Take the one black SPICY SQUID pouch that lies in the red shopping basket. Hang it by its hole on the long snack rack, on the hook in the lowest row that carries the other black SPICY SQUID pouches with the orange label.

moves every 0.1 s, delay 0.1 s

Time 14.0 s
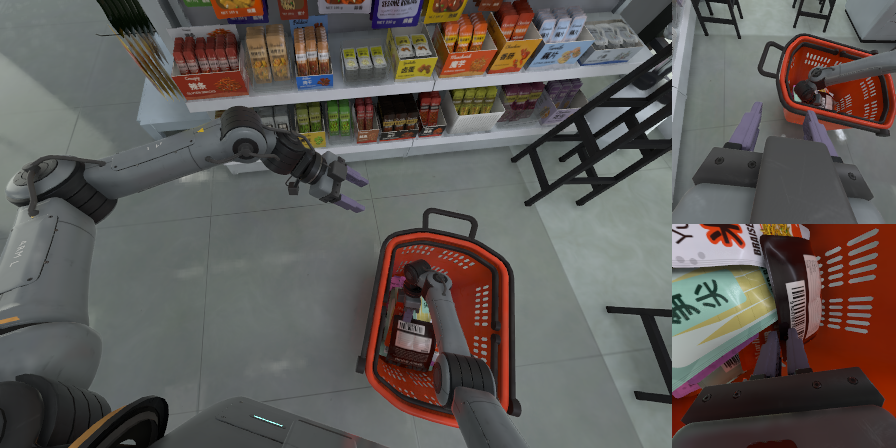C569 R563745254497579438481439423014e562644222 L516637321578562487483500401060e395589298 E516569

hold
R500500500500500500497
hold
R500500500500500500497
hold
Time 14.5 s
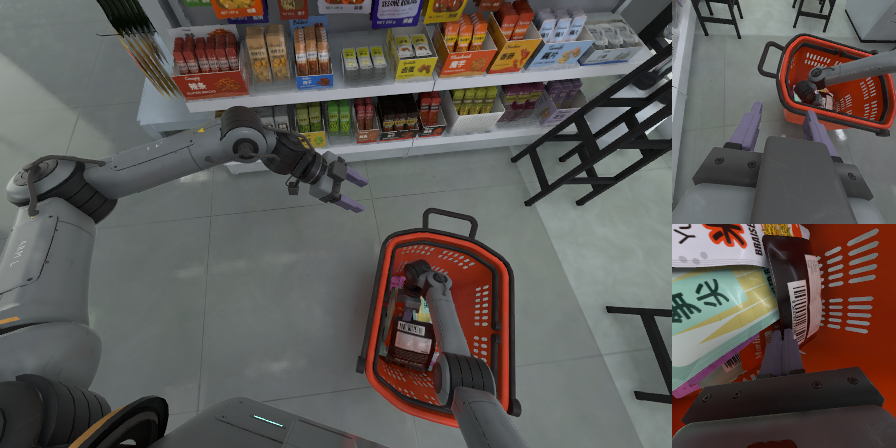C569 R563745254497579438481439423001e562644222 L516637321578562487483500401060e395589298 E516569

hold
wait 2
R500500500500500500505
R500499500500500500490
R499497501
R498495501501499501505
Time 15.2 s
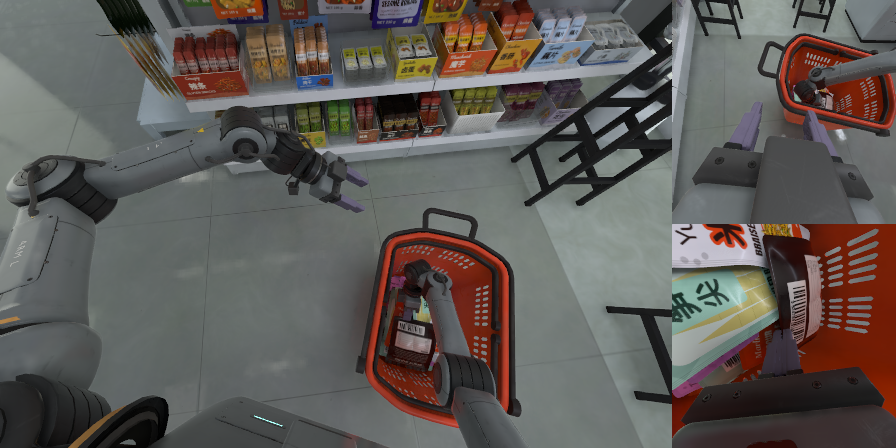C569 R563745254497579438481439423001e562645222 L516637321578562487483500401060e395589298 E516569

R499491501503499500500
R500487501505499500500
R499480500506500499490
R499474499508500499500
R500472498509499499500
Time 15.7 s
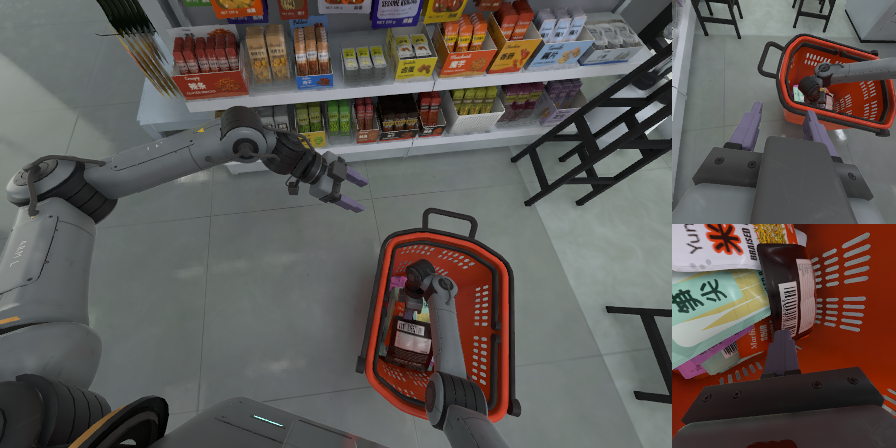C569 R563737255498584445482446418000e557648213 L517637321578562487483500401060e395589298 E516569

R500483497506499499500
hold
R501500501
hold
R500500500
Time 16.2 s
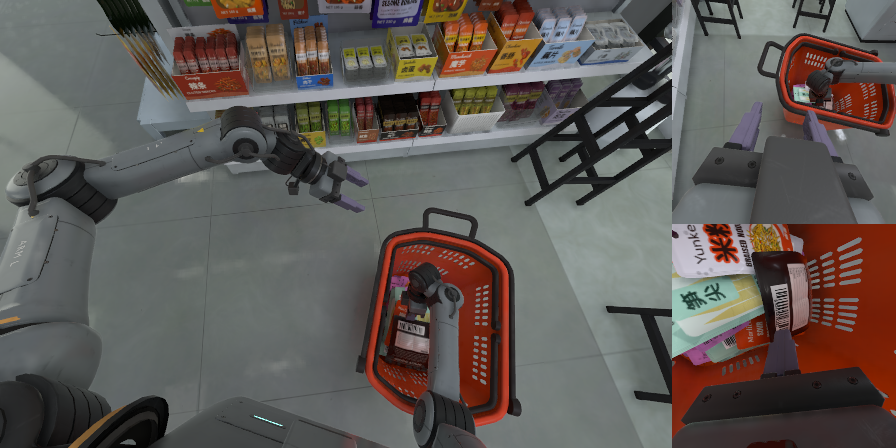C569 R563731254499588452482452414000e551651203 L517637321578562487483500401060e395589298 E516569

hold
hold
hold
hold
hold
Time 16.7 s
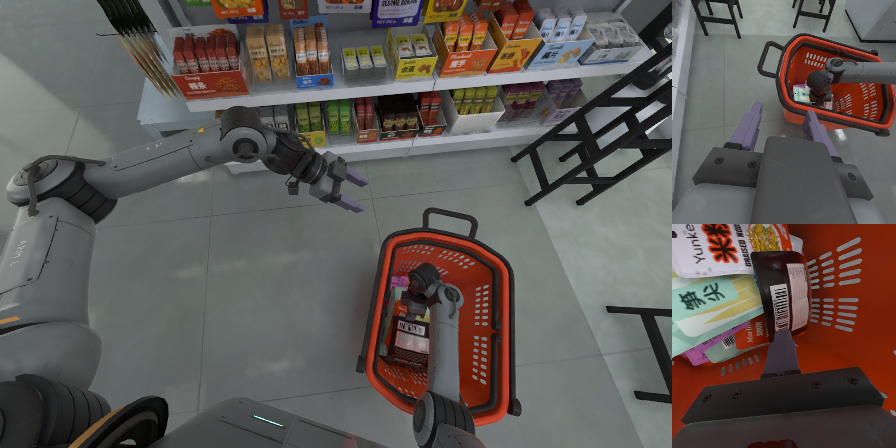C569 R563731253499587451482452414000e551651203 L516637321578562487483500401060e395589298 E516569

hold
hold
hold
hold
hold
hold
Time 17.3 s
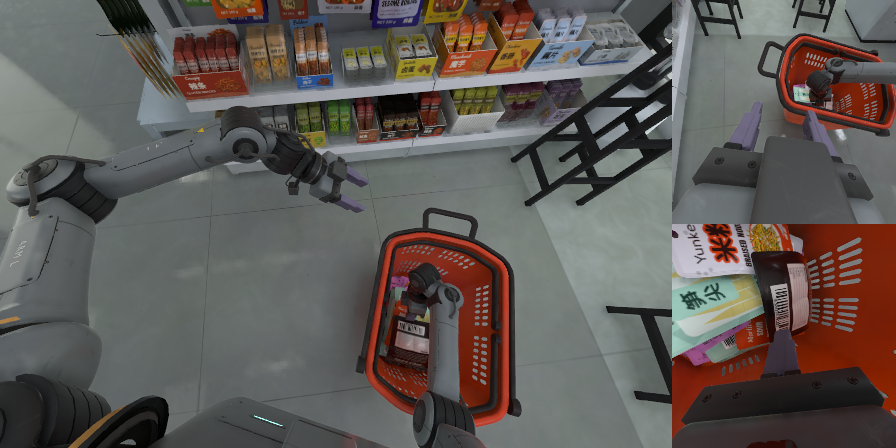C569 R563731253499587451482452414000e551651203 L516637321578562487483500401060e395589298 E516569

hold
hold
R500502500499501500540
R500505500496501500540
R500508500493502500540
R500511500491503500540
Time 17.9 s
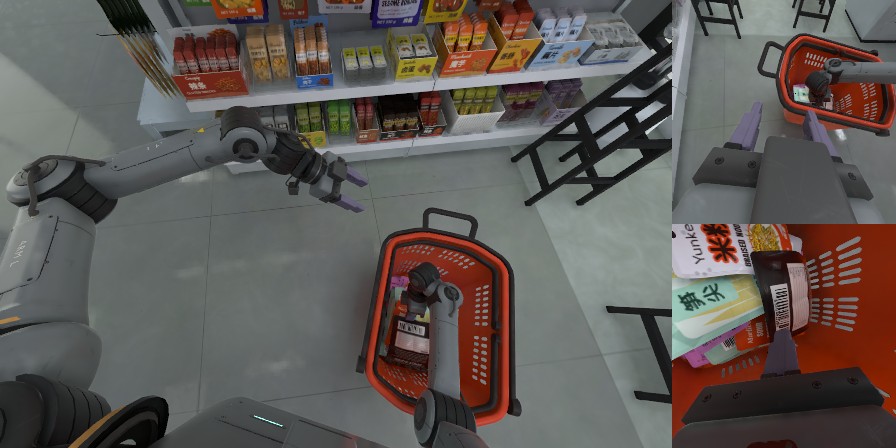C569 R563732253499586449481450416000e552650205 L516637321578562487483500401060e395589298 E516569

R501512500490503500540
R501511500490503500540
R501508499493502500530
R500506499496501500500
R499503499498501500500
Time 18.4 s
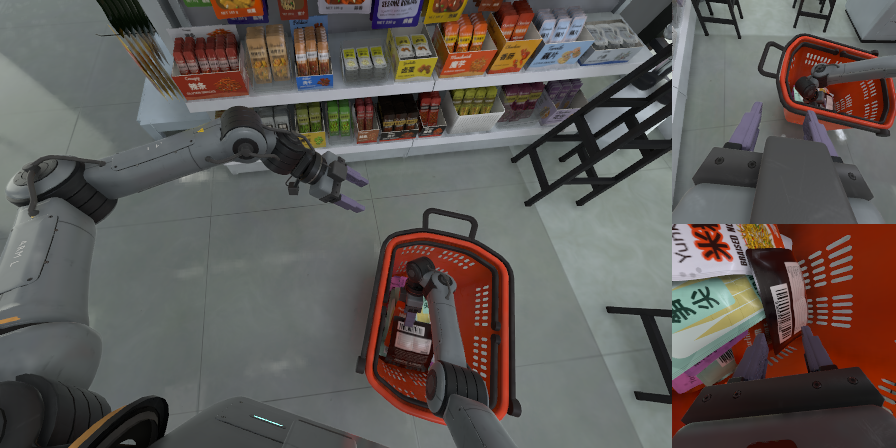C569 R563738253496576435477436426055e558646218 L517637321578562487483500401060e395589298 E516569

hold
hold
hold
R500502498
R499504496499500500500
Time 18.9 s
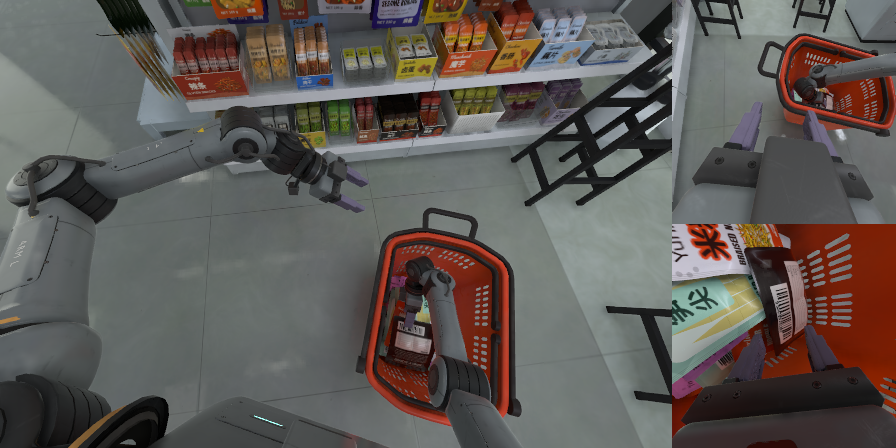C569 R563739253495575434477435428056e559646220 L516637321578562487483500401060e395589298 E516569

R499507493498500500500
R498510492498500501500
R498510491498500501500
R498509491498500501500
R499508491
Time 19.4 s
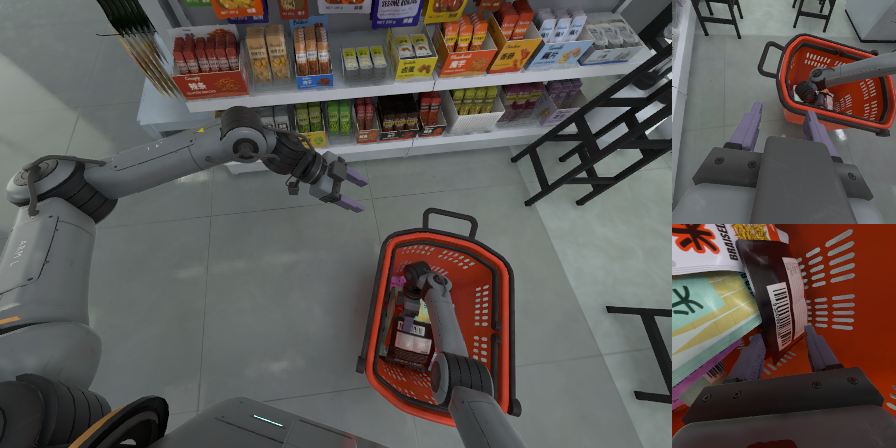C569 R562743249494572431477432430056e560645222 L516637321578562487483500401060e395589298 E516569

R499507491499500501500
R499507491499500501500
R499506491499500500500
R499504494499500500500
R499503495
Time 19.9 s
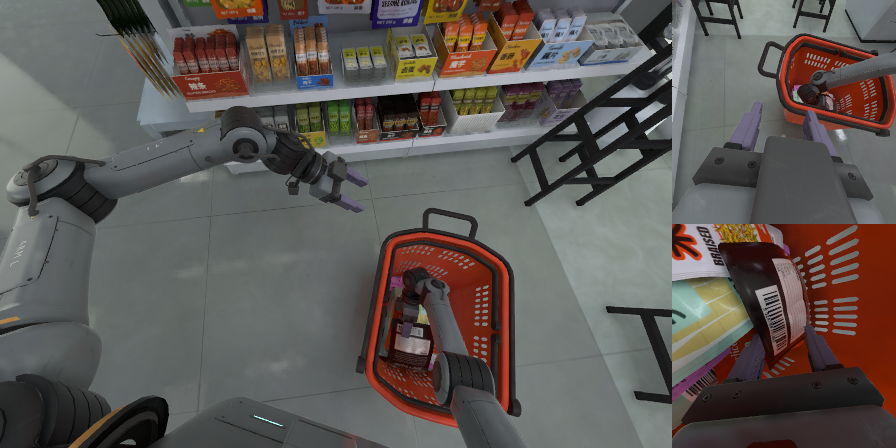C569 R561747244494571430478430432056e561644223 L516637321578562487483500401060e395589298 E516569

hold
hold
hold
R500500500499501500497
hold
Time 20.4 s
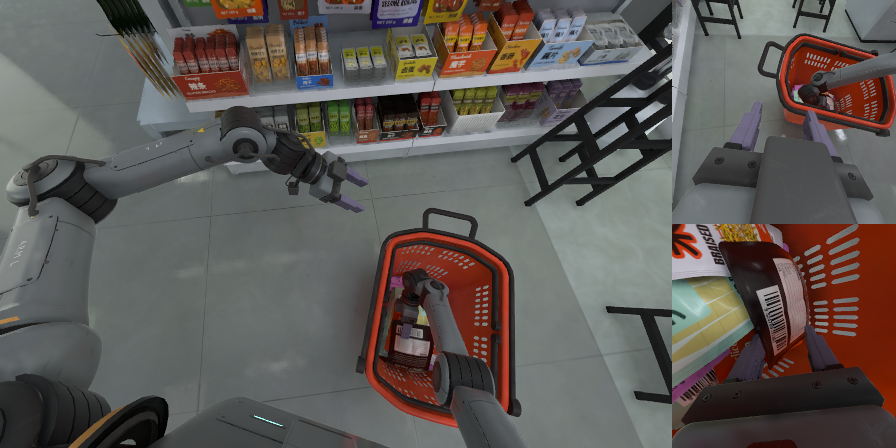C569 R561748243493571430478430432056e561644223 L516637321578562487483500401060e395589298 E516569

R500500500500500500500
hold
R500500499500500500497
hold
R500500500500500500497
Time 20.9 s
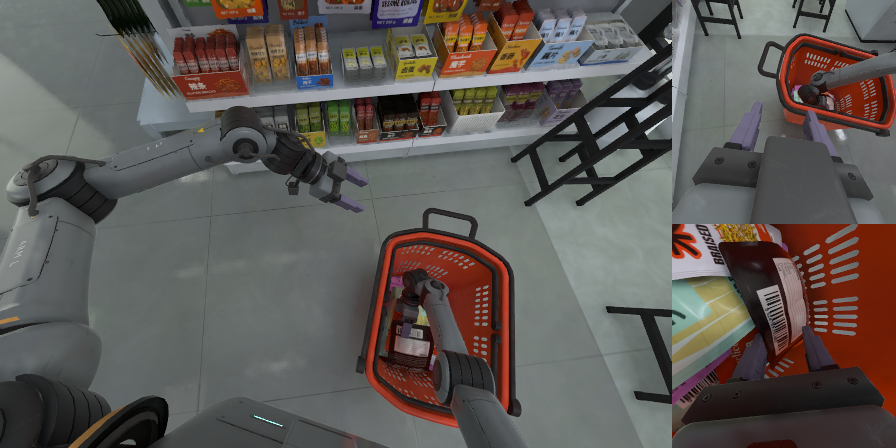C569 R561748243493570429478430432050e561644223 L516637321578562487483500401060e395589298 E516569

hold
R500500500500500500497
hold
R500500500500500500497
hold
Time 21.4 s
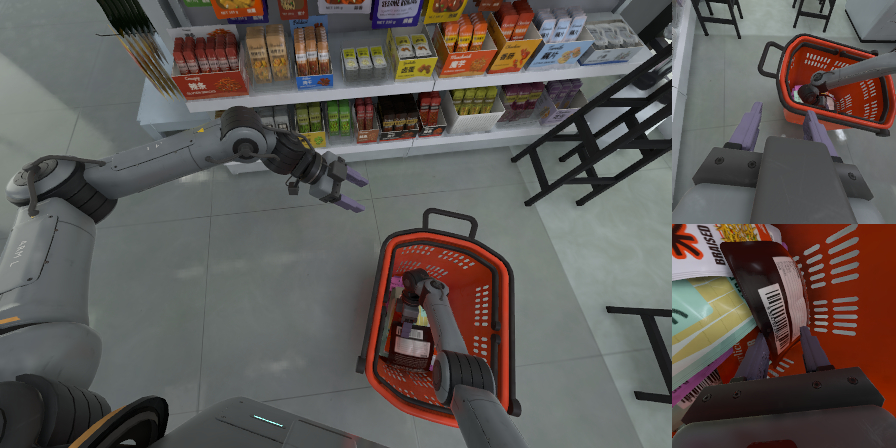C569 R561748243493570429478430432044e561644223 L516637321578562487483500401060e395589298 E516569

R500500500500500500497
hold
R500500499500500500497
hold
R500500499500500500497
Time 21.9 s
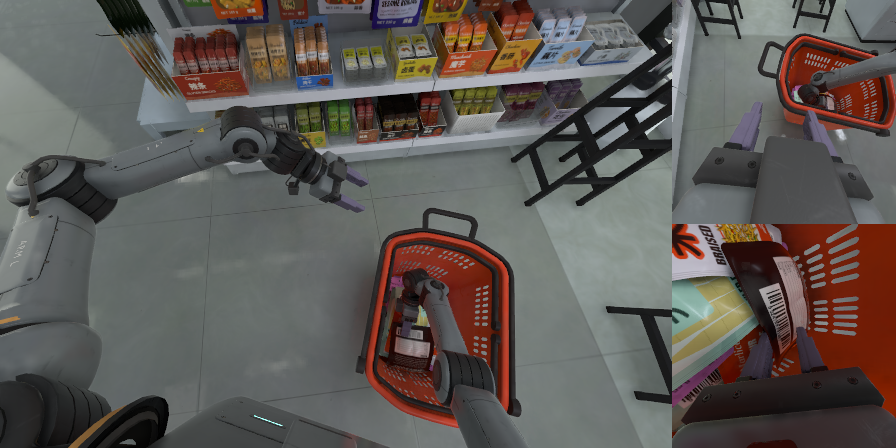C569 R561748243493570429478430432035e561644223 L516637321578562487483500401060e395589298 E516569

hold
R500500500500500500497
hold
R500500500500500500497
hold
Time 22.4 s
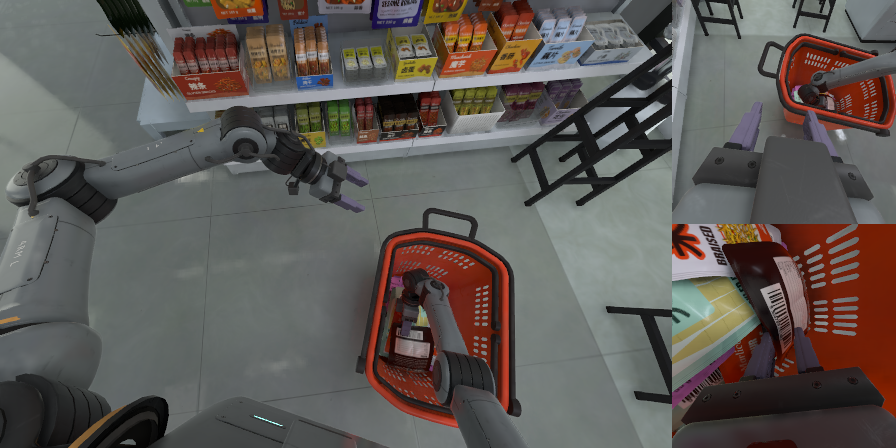C569 R561748243493570429478430432026e561644223 L516637321578562487483500401060e395589298 E516569

R500500499500500500497
hold
R500500500500500500497
R500500500
R500500500500500500497
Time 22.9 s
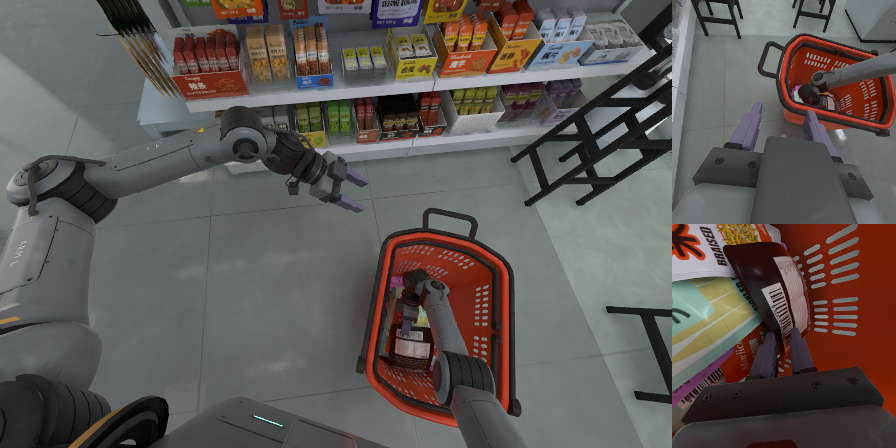C569 R561748243493571429478430432020e561644223 L516637321578562487483500401060e395589298 E516569

hold
R500500500500500500497
hold
R500500499500500500497
hold
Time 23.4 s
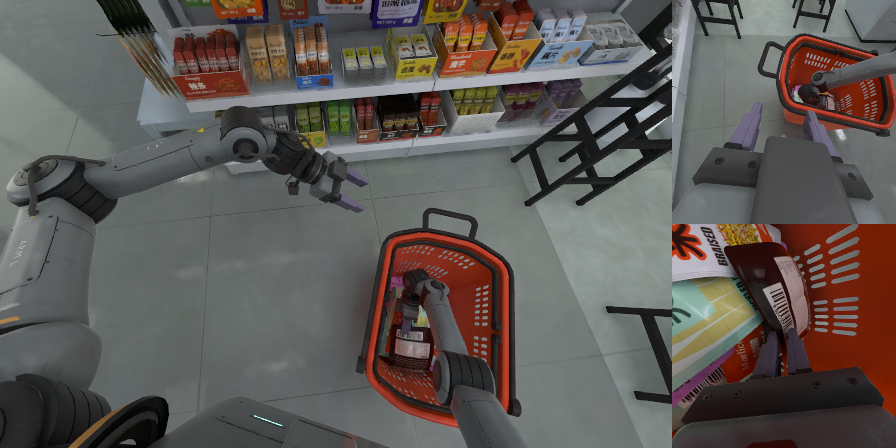C569 R561748243493571430478430432012e561644223 L516637321578562487483500401060e395589298 E516569

R500500499499500500497
R500500500
R500500501500500500497
hold
hold
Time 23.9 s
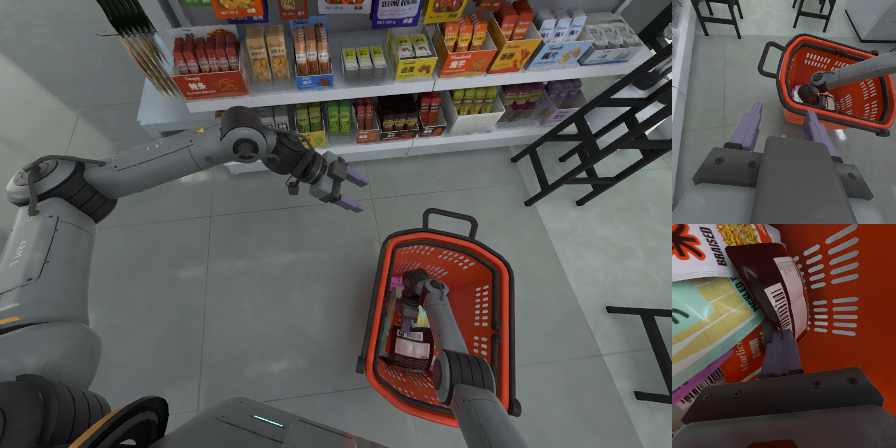C569 R561748243493570429478430433002e561644224 L516637321578562487483500401060e395589298 E516569

hold
hold
hold
hold
hold
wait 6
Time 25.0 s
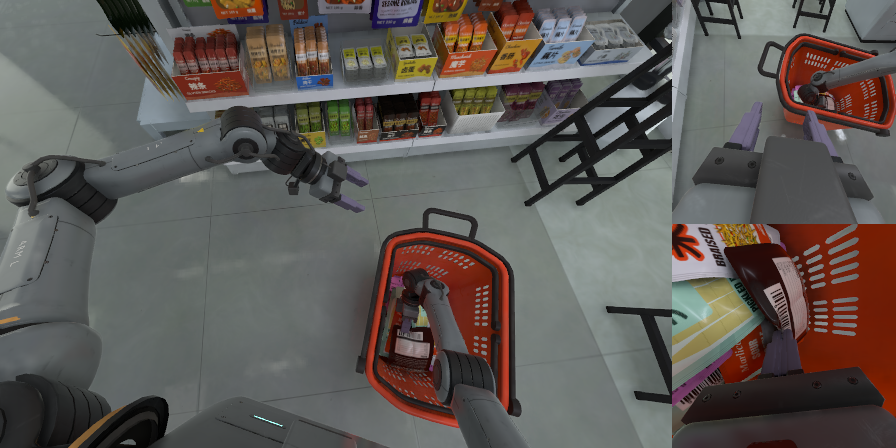C569 R561748243493570429478430432002e561644224 L516637321578562487483500401060e395589298 E516569

hold
hold
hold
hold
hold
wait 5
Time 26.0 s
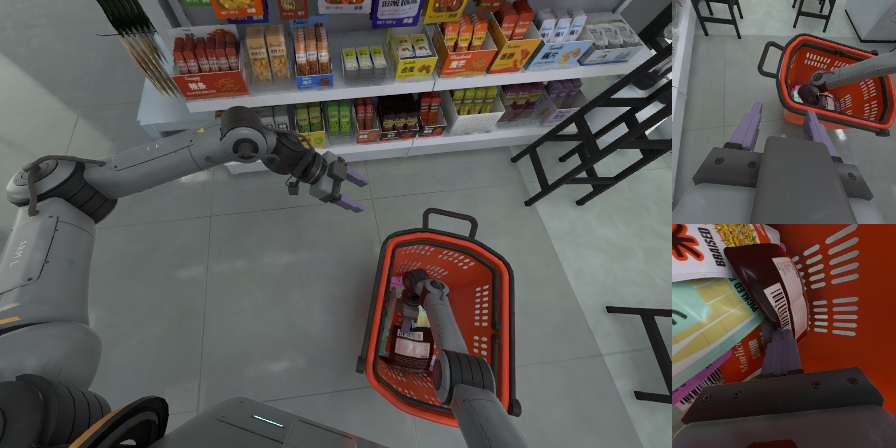C569 R561748243493570429478430432002e561644224 L516637321578562487483500401060e395589298 E516569

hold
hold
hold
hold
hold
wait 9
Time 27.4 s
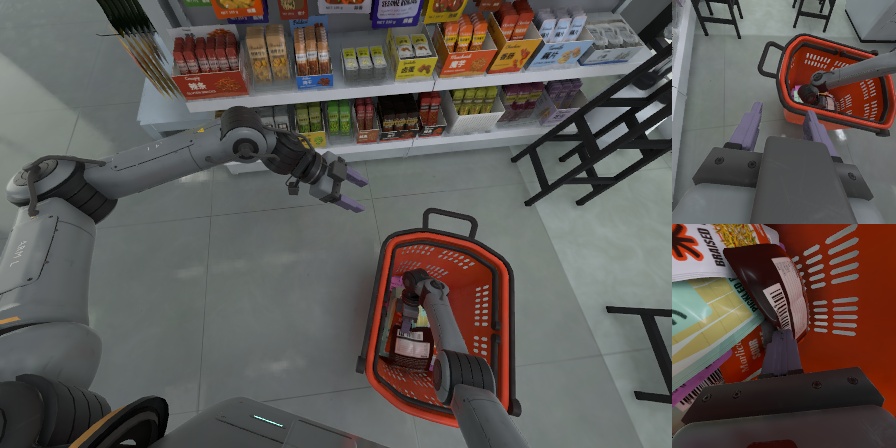C569 R561748243493570429478430433002e561644224 L516637321578562487483500401060e395589298 E516569

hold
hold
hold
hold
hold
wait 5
